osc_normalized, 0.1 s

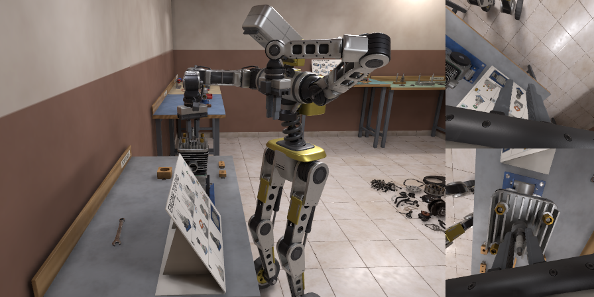R 475 -49 1051, 0 0 -100, 100 -4 0, 20. L 330 270 1181, 0 0 -100, 0 100 0, 24. Base. Camera 1028 1144 1431, -48 -82 -32, -87 50 0

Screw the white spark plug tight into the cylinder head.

[0.000, 0.000, 0.000, 0.000, 0.000, -0.326, 1.00, 0.000, 0.000, 0.000, 0.000, 0.000, 0.000, 0.57, 0.000, 0.000, 0.000]
